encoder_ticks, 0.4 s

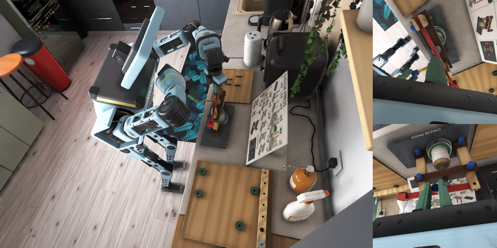R joints 137 7 -94 125 -99 98 -54, 377 -1 1115, 62 -12 -78, 18 98 -1, 16. L joints 129 12 -86 82 107 -100 -67, 478 14 1162, 0 -1 -100, 65 -76 1, 0. Torso joints 458. Base. Camera 570 -783 2028, -21 55 -81, 98 12 -17
3610,2125,978,3465,919,3163,1434,16,3513,2187,1075,2982,3270,909,1281,0,458,0,0,2048

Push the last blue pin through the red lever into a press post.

3588,1962,960,3274,887,3148,1403,0,3505,2223,1087,3004,3260,897,1073,0,458,0,0,2048
